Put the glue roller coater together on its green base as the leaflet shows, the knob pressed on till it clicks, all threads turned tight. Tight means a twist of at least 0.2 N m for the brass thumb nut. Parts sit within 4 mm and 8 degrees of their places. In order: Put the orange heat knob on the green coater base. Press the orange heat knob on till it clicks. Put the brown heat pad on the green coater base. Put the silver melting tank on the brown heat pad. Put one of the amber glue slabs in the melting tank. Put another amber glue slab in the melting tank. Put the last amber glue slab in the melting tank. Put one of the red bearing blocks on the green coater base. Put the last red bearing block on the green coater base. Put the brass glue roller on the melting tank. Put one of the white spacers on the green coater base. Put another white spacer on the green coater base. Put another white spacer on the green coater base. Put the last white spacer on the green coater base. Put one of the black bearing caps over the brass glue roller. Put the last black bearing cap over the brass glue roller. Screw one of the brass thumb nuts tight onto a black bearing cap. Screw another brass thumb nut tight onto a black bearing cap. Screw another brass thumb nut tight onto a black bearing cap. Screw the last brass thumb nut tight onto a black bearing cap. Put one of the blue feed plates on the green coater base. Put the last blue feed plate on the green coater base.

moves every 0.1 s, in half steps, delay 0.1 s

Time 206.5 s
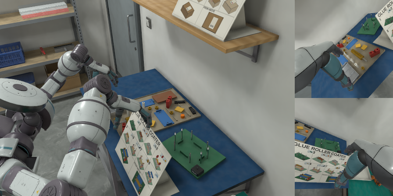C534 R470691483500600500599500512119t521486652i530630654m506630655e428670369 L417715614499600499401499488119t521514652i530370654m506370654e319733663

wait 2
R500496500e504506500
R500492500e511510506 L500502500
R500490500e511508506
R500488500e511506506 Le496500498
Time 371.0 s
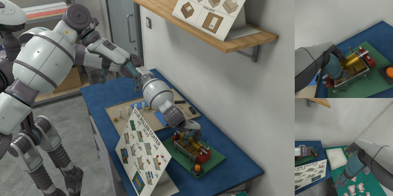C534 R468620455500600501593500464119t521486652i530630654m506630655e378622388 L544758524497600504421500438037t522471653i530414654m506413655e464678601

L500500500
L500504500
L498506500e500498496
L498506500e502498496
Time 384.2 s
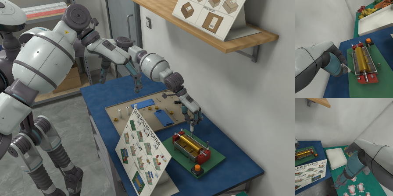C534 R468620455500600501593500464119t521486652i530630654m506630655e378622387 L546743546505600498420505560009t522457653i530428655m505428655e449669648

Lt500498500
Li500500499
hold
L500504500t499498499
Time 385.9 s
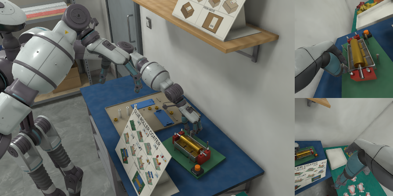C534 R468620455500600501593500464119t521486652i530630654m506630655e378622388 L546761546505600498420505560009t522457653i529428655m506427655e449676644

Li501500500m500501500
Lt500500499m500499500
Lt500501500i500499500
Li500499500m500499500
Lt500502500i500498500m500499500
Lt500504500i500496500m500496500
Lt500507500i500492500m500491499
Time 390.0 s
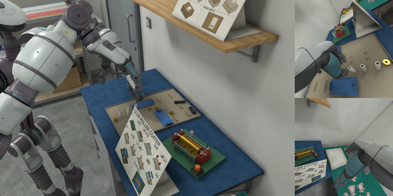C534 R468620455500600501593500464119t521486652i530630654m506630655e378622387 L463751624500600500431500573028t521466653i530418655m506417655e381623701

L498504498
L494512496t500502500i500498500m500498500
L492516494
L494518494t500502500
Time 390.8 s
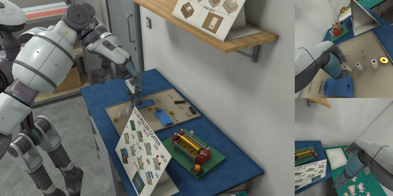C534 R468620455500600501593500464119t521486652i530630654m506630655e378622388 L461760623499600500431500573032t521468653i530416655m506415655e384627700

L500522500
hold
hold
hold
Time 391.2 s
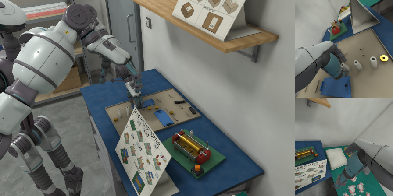C534 R468620455500600501593500464119t521486652i530630654m506630655e378622388 L461764623499600500431500573032t521468653i530416655m506415655e387630700

Lt500498500i500502500m500503499
Lt500494500i500506500m500506499
Lt500491500i500509500m500509500
Li500506500m500506500
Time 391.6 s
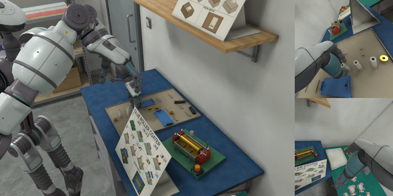C534 R468620455500600501593500464119t521486652i530630654m506630655e378622388 L461764623500600500431500573024t521464653i530420655m506420654e387630700

Li500506500m500505500
Lt500496500m500504500
Lt500498499i500503499m500501500
Lt500499500i500501500m500501500
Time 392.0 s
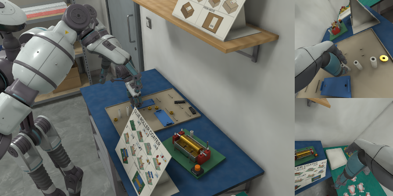C534 R468620455500600501593500464119t521486652i530630654m506630655e378622388 L461764623500600500431500573011t521458653i530427655m506427655e387630700

Lt500498500i500502500
Lt500495499i499504499m500502499
Lt500496499i500503499
Li500503499
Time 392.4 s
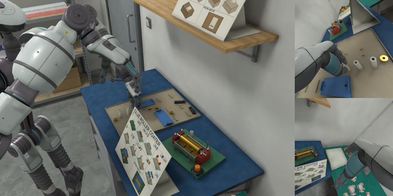C534 R468620455500600501593500464119t521486652i530630654m506630655e378622388 L461764623500600500431500573009t521457653i530428655m506427654e387630700

Lt501496499i500503499m500502500
Lt501495499i500504499
hold
L500496500
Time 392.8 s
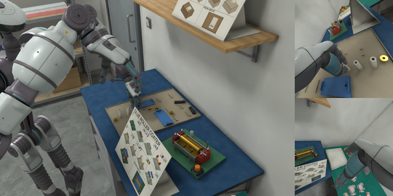C534 R468620455500600501593500464119t521486652i530630654m506630655e378622388 L461764623500600500431500573008t521457653i530429655m506428655e387630700

L500474500t500497499i499503499
L500446500i499502499
L498426500e464462506
L500414498t500498500m500500499e458462506
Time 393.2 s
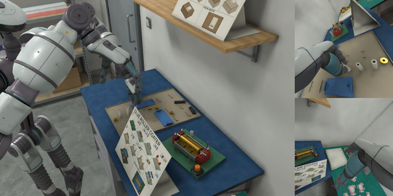C534 R468620455500600501593500464119t521486652i530630654m506630655e378622388 L461756623500600500431500573008t521457653i530428655m506428655e384626700

L508408490
L520412478500502500500t500496499
L544434456m500501500
L566460436500502500500
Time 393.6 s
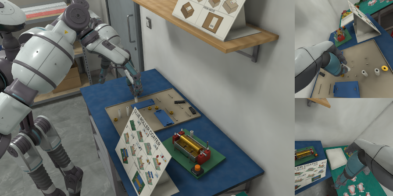C534 R468620455500600501593500464119t521486652i530630654m506630655e378622388 L464737620500600500432500573009t521457653i530428654m506427654e376619701

L583484421i500503499
L593496413500502500500t501496499
L595500409
L595498409500502498500
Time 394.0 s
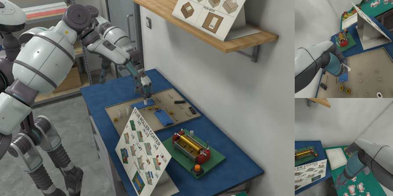C534 R468620455500600501593500464119t521486652i530630654m506630655e378622388 L482733602499600500433499574008t521457653i530428654m506427654e391631698

L593498409500502498500
L593500407500502498500
L595500407500502498500e596564435
L595500409502502498500
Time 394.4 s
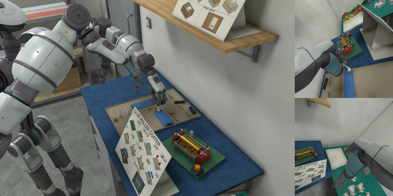C534 R468620455500600501593500464119t521486652i530630654m506630655e378622388 L503733582499600500434499575008t521457653i530428654m506428654e413648688

L597500409502504498500
L595500407
L593500409500502498500
L595500409500502496500e577532405
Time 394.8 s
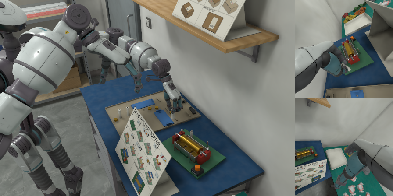C534 R468620455500600501593500464119t521486652i530630654m506630655e378622388 L523733562498600501436498577008t521457653i530428654m506428654e433660671

L595502409500502496500e575526399
L595500409500502498500e571524393
L591502411500502498500e563522386
L591500415e557514386
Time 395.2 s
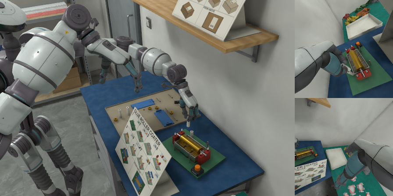C534 R468620455500600501593500464119t521486652i530630654m506630655e378622388 L543733542498600501437498578008t521457653i530428654m506428654e450667648

L583498423500502496500
L566508434
L554510448
L542518462
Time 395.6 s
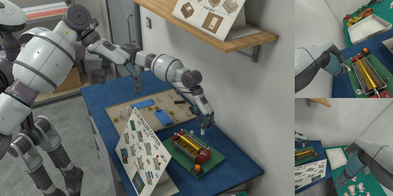C534 R468620455500600501593500464119t521486652i530630654m506630655e378622388 L560733526498600500439499579008t521457653i530428654m506428654e461670624

L524528480
L512528494
L506516502
hold
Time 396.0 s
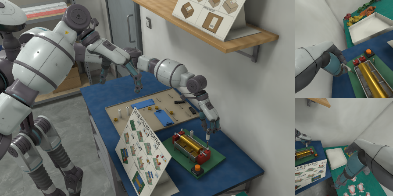C534 R468620455500600501593500464119t521486652i530630654m506630655e378622388 L565738522499600501439499579008t521457653i530428654m506428654e463672614

hold
hold
hold
L500504500
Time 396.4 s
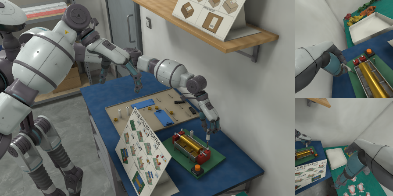C534 R468620455500600501593500464119t521486652i530630654m506630655e378622388 L565738522500600501438499579008t521457653i530428654m506428654e463672614

L498508502
L498512502502500498500
L498512502
L498512502
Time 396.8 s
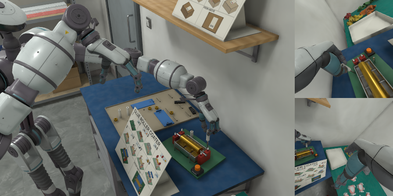C534 R468620455500600501593500464119t521486652i530630654m506630655e378622387 L565740522501600502438499579008t521457653i530428654m506428654e463673614

L500512502502500500500
L500512500
L500510498t499496499i500502500
L500510500
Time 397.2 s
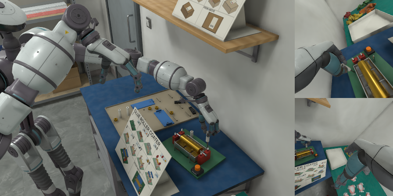C534 R468620455500600501593500464119t521486652i530630654m506630655e378622388 L564742522501600502438498579008t521457653i530428654m506428654e462674614

L500508500
Lt500497499
Lt501498499
hold
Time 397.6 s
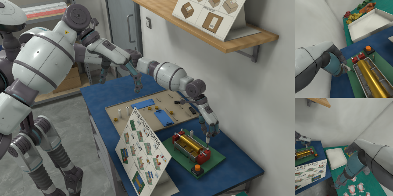C534 R468620455500600501593500464119t521486652i530630654m506630655e378622388 L564744522501600502438498579009t520457653i530428655m506427654e462675613

Li500501500
L500504500t500496499i500502499e502496502
L500520500e500502498
L500538500e496514492
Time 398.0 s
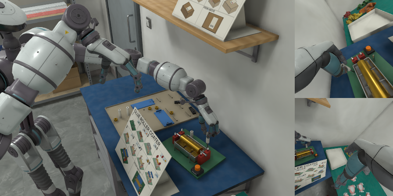C534 R468620455500600501593500464119t521486652i530630654m506630655e378622387 L564745522501600502438499579009t521457653i530429655m506428654e462674613

L500548500t501495499i500503499e494520488
L500550500e494522486
L500548502e494520488
L500542502
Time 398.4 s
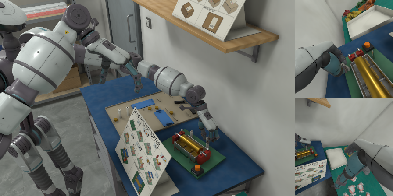C534 R468620455500600501593500464119t521486652i530630654m506630655e378622388 L564755522500600502439498579008t521456653i530428655m506427654e462678611

L500530500i500504499m500502499
L500520500
hold
hold
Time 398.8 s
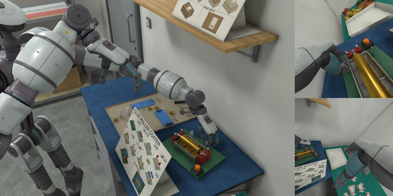C534 R468620455500600501593500464119t521486652i530630654m506630655e378622388 L565761522501600502439498579008t521456653i530429655m505427654e461681608

hold
Lt500497499i499503499
Lt500498500i500502500m500501500
Lt500499500i500501500
Lt501500500i501500500m500499500
Lt500501500i500499500
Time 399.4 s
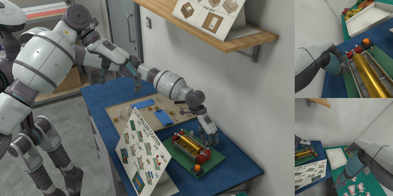C534 R468620455500600501593500464119t521486652i530630654m506630655e378622388 L565761522501600502438498579009t521457653i530428655m505427655e461681608

Lm500499500
Lt500501500i500499500m500499500
Lt500504500i500496500m500496500
Lt500507500i500490499m500493500
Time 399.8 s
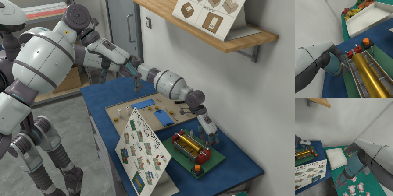C534 R468620455500600501593500464119t521486652i530630654m506630655e378622388 L564761522501600502438498579011t521458653i530427655m505426655e461681608

Lt500507500m500493500
Li499495500
hold
hold
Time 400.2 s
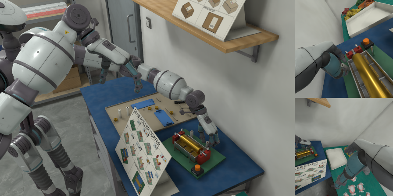C534 R468620455500600501593500464119t521486652i530630654m506630655e378622388 L564761522501600502438498579027t521465653i530418654m505418655e461681608

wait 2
L500492500
L500468500
L496446504
L486438514500502500500
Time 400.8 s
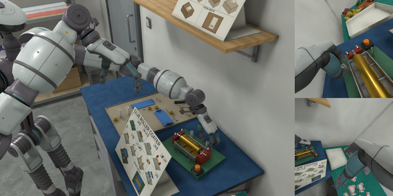C534 R468620455500600501593500464119t521486652i530630654m506630655e378622388 L564758522501600502438498579027t521465653i530418655m505418655e461680609

L468446526498504500500
L446468548498504500500e479482588
L424490565500506502500e467484608
L409500579500508502500e455488620
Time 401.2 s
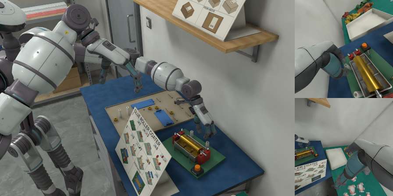C534 R468620455500600501593500464119t521486652i530630654m506630655e378622388 L558747528502600502440499580027t521465653i530418655m505418655e459676623

L399504585498508502500e445488622
L397500587498510502500e437482618
L397498587498510504500e435474610
L395504587500510504500e433470602
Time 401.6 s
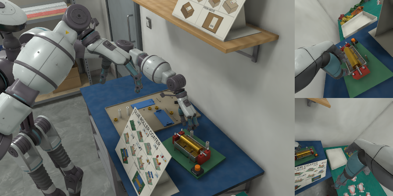C534 R468620455500600501593500464119t521486652i530630654m506630655e378622388 L537747545502600502445500583027t521465653i530418655m505418655e447672649

L395506587500510504500e429466597
L399502585500510502500e425460591
L397504587500510504500e423454585
L397502587498512504500e421450579
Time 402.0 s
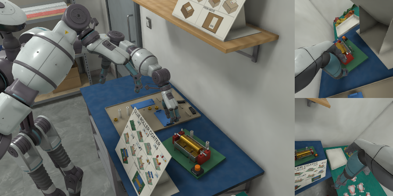C534 R468620455500600501593500464119t521486652i530630654m506630655e378622387 L515747564502600501451500587027t521465653i530418655m505418655e432665670

L397502587498512504500e421442573
L397502585500510502500
L397502585500510502500
L399502585500510502500
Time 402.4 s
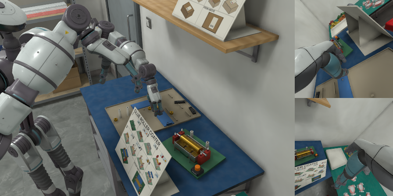C534 R468620455500600501593500464119t521486652i530630654m506630655e378623387 L493747582502600501458500591027t521465653i530418655m505418655e414652687

L399504587500510504500
L399504585500508504500
L405504581498508502500
L415506573500508502500
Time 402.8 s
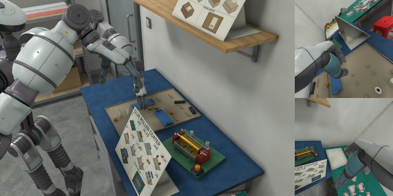C534 R468620455500600501593500464119t521486652i530630654m506630655e378622387 L471747601501600500464500593027t521465653i530418655m505418655e397635696

L428508563500506502500e442454516
L442512552
L458516540500502502500
L472518526
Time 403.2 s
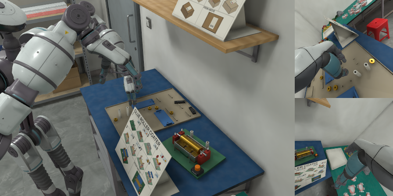C534 R468620455500600501593500464119t521486652i530630654m506630655e378622387 L454748614501600500468501595027t521465653i530418655m505418655e384624700

L484518514
L494512506
hold
hold
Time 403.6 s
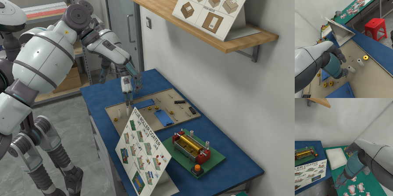C534 R468620455500600501593500464119t521486652i530630654m506630655e378622387 L450752618501600500469500595027t521465653i530418655m505418655e382623700

L496504498i500501500m500501500
L494510498t500503500i500498500m500498500
L494514498
L494518498
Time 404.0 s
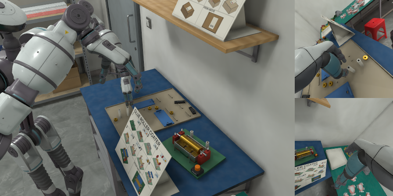C534 R468620455500600501593500464119t521486652i530630654m506630655e378622387 L449753618500600500469500595028t521466653i530418655m505418655e382624700

L492530496
L492540496
L496540498
L500532500
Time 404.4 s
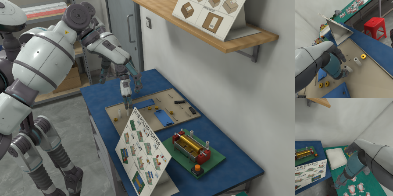C534 R468620455500600501593500464119t521486652i530630654m506630655e378622387 L448759617500600500469500595032t521468653i530416655m505416655e385626700

R500500500 L500518500
hold
hold
hold
